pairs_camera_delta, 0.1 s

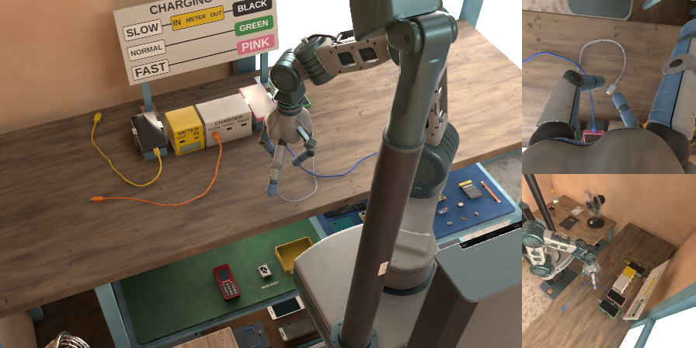R 60 -39 1447, 0 67 75, -95 -23 20, 26, tips 0 -22 157, 124 0 138, 0 23 158, -124 0 138. Base. Camera 1123, 0 -68 -74

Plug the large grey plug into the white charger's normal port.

position x=-11 y=+6 z=+12 rotation rx=-1.1 ry=-0.9 rz=-1.2 grip=-1 thumb thumb_x=+0 thumb_y=+0 thumb_z=+0 index index_x=+0 index_y=+0 index_z=+0 middle middle_x=+0 middle_y=+0 middle_z=+0 ring ring_x=+1 ring_y=+0 ring_z=+0 | base forward=+0 left=+0 turn_left=+0.0
